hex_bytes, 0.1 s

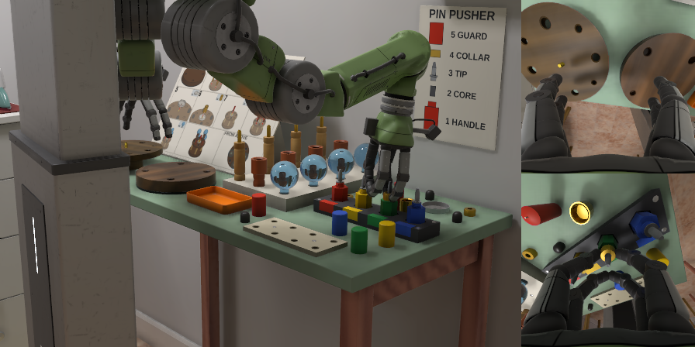R 225 379 1322, -14 99 -3, 17 0 -98, 17, tips 18 -16 147, 18 17 147, -18 6 143, -18 -5 143. L -283 338 1710, 0 100 0, 77 0 -64, 126, tips 18 74 147, 18 -74 147, -18 -74 147, -18 74 147. Base. Camera 448, 0 25 97, 100 0 0

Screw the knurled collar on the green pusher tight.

8007E9804830800964FCD800800800800800800800800800800800800800800800800800800000800800800800800800800800800800800800800800800
